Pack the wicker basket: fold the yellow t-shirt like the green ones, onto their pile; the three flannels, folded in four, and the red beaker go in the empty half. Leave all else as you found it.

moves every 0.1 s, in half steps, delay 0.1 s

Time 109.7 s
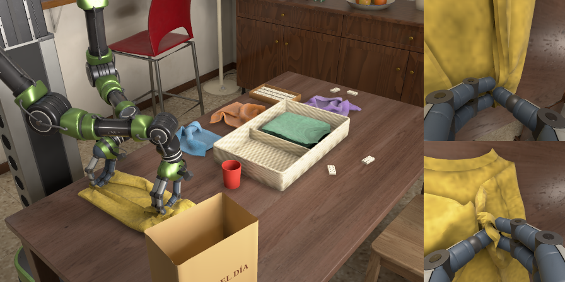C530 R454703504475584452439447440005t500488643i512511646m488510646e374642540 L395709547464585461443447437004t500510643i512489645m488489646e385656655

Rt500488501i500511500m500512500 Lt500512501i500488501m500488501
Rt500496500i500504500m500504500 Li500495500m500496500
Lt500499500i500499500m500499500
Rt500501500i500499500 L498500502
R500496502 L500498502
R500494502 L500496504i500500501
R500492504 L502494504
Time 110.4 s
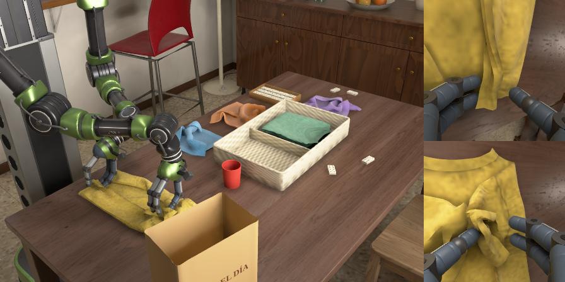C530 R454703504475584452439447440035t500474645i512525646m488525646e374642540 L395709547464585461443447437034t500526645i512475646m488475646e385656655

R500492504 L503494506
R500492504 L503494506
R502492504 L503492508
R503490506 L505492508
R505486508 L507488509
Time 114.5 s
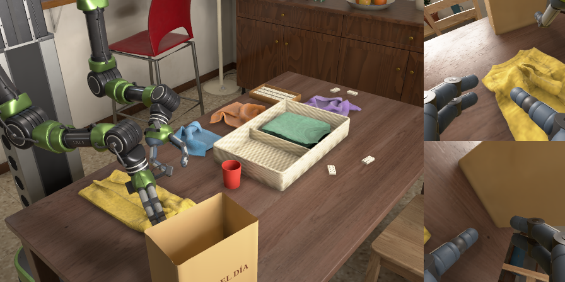C530 R458685467541556428501420439038t500472645i512527646m488527646e358650535 L463685531543550425410530468038t500528645i512473647m488473646e392659638

R499488484480464504500 L547470486498516452500
R499488488480464506500 L545470486500518452500
R499486490480464506500 L541470486502518454500
R499488490478464506500 L539470486502520454500
R499490492479462508500 L535472487504520453500
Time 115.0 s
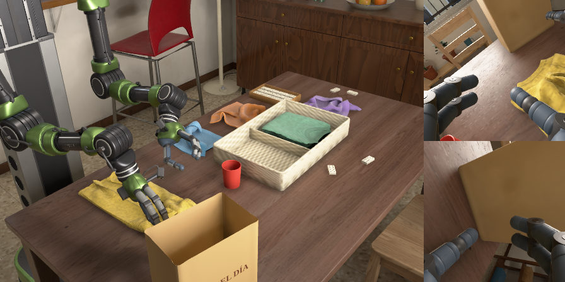C530 R458682463557548433518413453038t500472645i512527646m488527646e355651534 L473678528548532418422559478038t500528645i512473647m488473646e396659634

R499490494479462508500 L533474487504520453500
R498490496481462508500 L529476487504520455500
R498492498481464508500 L525480486504520455500
R498494500479464508500 L521482486506522455500
R498496504479462510500 L519482484508524457500
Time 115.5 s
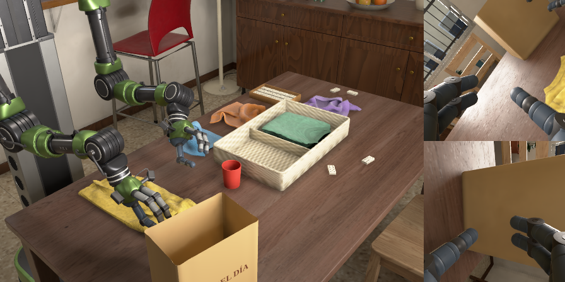C530 R458680462571543444533410473038t500472645i512527646m488527646e352652534 L480673525543519412442581489038t500528645i512473647m488473646e400659631

R499496508479462510500 L517484484510524457500
R501496510479462510500 L514484483510524457500
R501496512479462510500 L512488483510524457500
R503496512479462510500 L508490483510524459500
R501498514479462512500 L506494483510526459500
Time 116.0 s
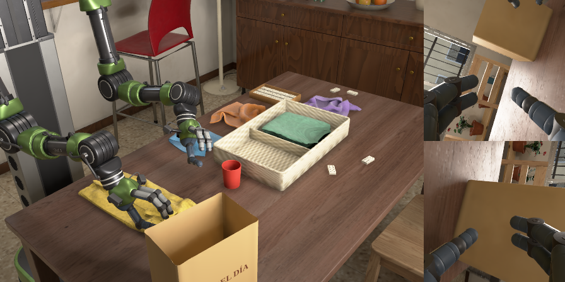C530 R459679464581541458544410497038t500472645i512527646m488527646e350653534 L483670521533512406469595502038t500528645i512473647m488473646e404658627

R501498512481464512500 L503496486510526461500
R499500510487474509500 L501498490508518473500
L500498496505510486500
hold
hold
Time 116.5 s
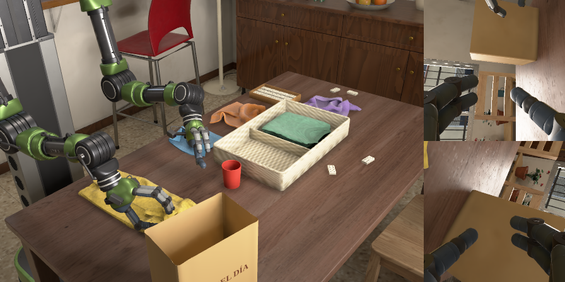C530 R460679466586543472548414518038t500472645i512527646m488527646e350653533 L484669518521512403493599510038t500528645i512473647m488473646e408658625

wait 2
R500498500
R500498504496494502500 L500500498501504494500
R501500508490482505500 L499500492506514481500
R499502514483470510500 L499502486511522471500
R500504518481464512500 L499504484515526464500
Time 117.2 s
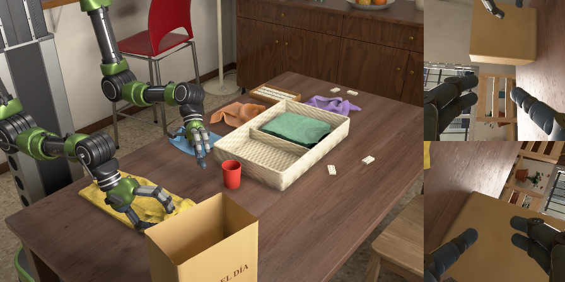C530 R460679467586543474549415521038t500472645i512527646m488527646e350652533 L484669518519512403497599512038t500528645i512473647m488473646e408658624

R500506520479462512500 L496504482515528462500
R500506520479462514500 L495506484514530460500
R498506520479462514500 L493506485515530462500
R498506520479462514500 L493508485517530462500
R498508520479462514500 L491510487517530464500
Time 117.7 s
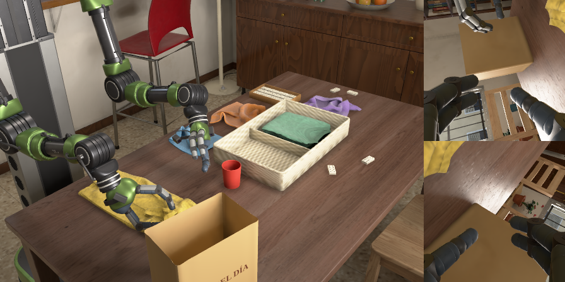C530 R460681471587549491548424545038t500472645i512527646m488527646e350652533 L483671514503519402526595519038t500528645i512473647m488473646e412657621

R498508520479462514500 L491512487517532466500
R498508520479460514500 L491516487517532466500
R498510520479460516500 L491518487519532466500
R498510518479462516500 L491518489519532466500
R498510518479462516500 L491518489519532466500
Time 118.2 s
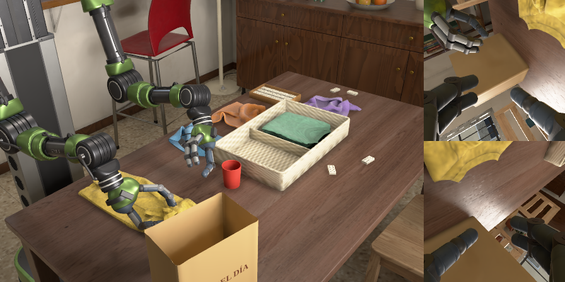C530 R460683475582558506539437567038t500472645i512527646m488527646e351652532 L481674511488531406553583521038t500528645i512473647m488473646e415655617

R496510516479462514500 L491520491519532466500
R496510516479462514500 L491518493519532468500
R495510514479462516500 L491520493519534468500
R495510514479462516500 L489520493519534470500
R495510514479462516500 L491520493521534468500
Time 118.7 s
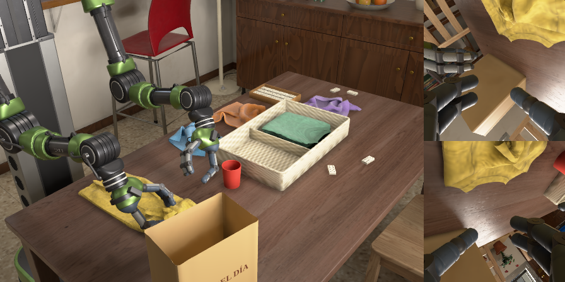C530 R459686479571568518525452584038t500472645i512527646m488527646e353651532 L480679509476548416574565516038t500528645i512473647m488473646e418654613

R495510514479462516500 L491520495521534470500
R497508512479462516500 L494520497521534470500
R497508510479462516500 L494518497521534470500
R497508508479462516500 L496518496521534470500
R495508507477462516500 L498518498521534470500
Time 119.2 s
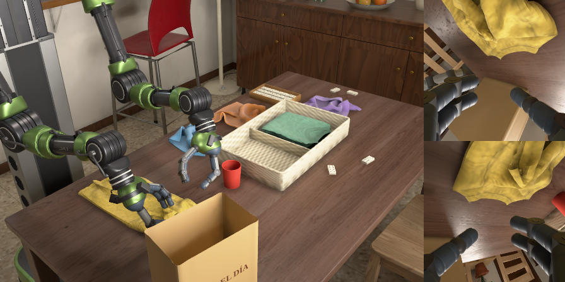C530 R459688481557579525505467594038t500472645i512527646m488527646e356650531 L478684508469565431589546503038t500528645i512473647m488473646e420652609

R494506505477462516500 L498518498521534472500
R496504502477462516500 L500516498521536472500
R496504502479462516500 L500516498521536472500
R496504502479462516500 L500514498521536472500
R498504502479464516500 L498512498521534472500
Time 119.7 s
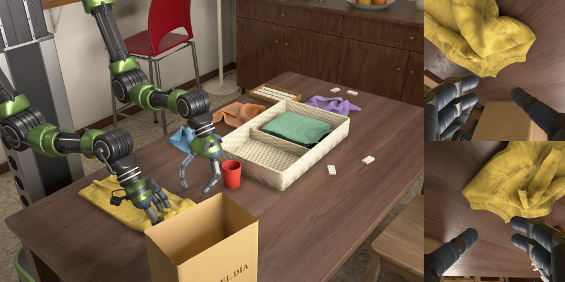C530 R458690482540588525482481596038t500472645i512527646m488527646e359648530 L478688508469581450595527486038t500528645i512473647m488473646e422650604

R498500502479464516500 L500508498521534472500
R500500502479464516500 L500502498521534472500
R500498500477462516500 L502500498523536472500
R502498498477462516500 L502498498523536472500
R502496496477462516500 L504496496524536474500
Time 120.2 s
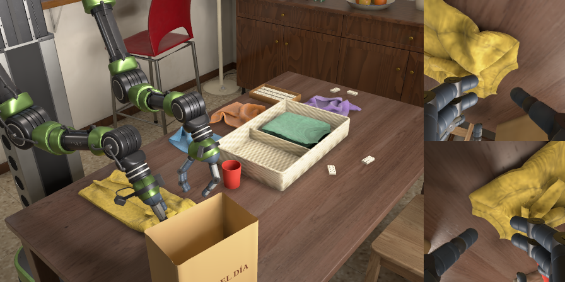C530 R457691482523595520459491591038t500472645i512527646m488527646e362646530 L478690508477592470593512465038t500528645i512473647m488473646e423648599

R501496494477464516500 L506496495524534474500
R501494494477464516500 L508498497524534474500
R503494492479466514500 L510498497522534474500
R505494491481468514500 L510498497520532476500
R503494492483472512500 L508498497518526480500
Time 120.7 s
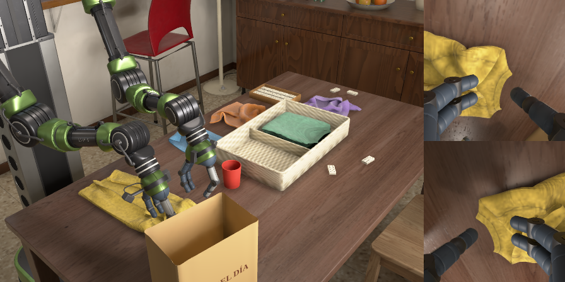C530 R457691480507599508437498578038t500472645i512527646m488527646e366644530 L480690508490599490583503444038t500528645i512473647m488473646e423645594

R503494494487478509500 L506496495513520485500
R500494496491486507500 L506496497509514489500
L502498500
hold
hold
